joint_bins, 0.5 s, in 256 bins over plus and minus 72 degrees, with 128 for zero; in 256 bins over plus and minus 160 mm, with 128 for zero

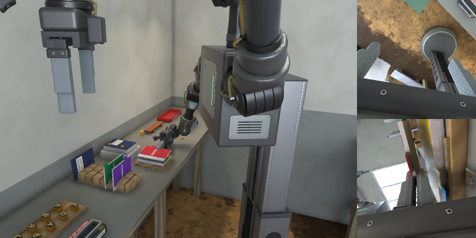R joints 2 64 -76 62 56 70 161, 298 -448 65, 42 90 -12, -5 -11 -99, 4. L joints -14 144 25 99 -81 51 122, 426 444 573, 0 0 -100, 0 -100 0, 110. Torso joints 900. Base. Camera 307 857 668, -8 -95 -31, -100 8 2

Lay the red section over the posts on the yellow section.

130 132 125 134 117 123 118 1 128 128 128 128 128 128 128 255 128 128 128 128
